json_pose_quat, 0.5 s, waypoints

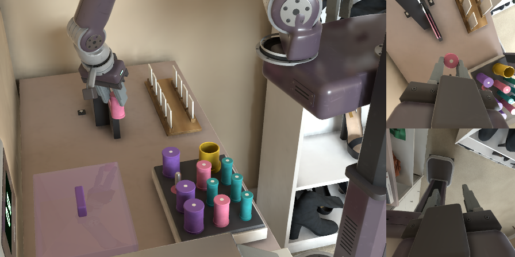R 259 -114 1076, -1 0 -100, 34 -94 0, 56. L 306 496 963, 28 -29 -91, -72 -69 0, 33. Base. Camera -773 819 1616, 75 -37 -56, -44 -90 0
{"right": {"position": [0.259, -0.114, 1.076], "rotation": [0.001, 0.985, 0.174, -0.006], "gripper": 0.056}, "left": {"position": [0.306, 0.496, 0.963], "rotation": [0.082, 0.900, -0.383, 0.192], "gripper": 0.033}, "base": [0.000, 0.000, 0.000]}

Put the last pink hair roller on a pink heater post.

{"right": {"position": [0.258, -0.114, 1.076]}, "left": {"position": [0.108, 0.440, 0.959], "rotation": [0.047, 0.958, -0.198, 0.203], "gripper": 0.000}}
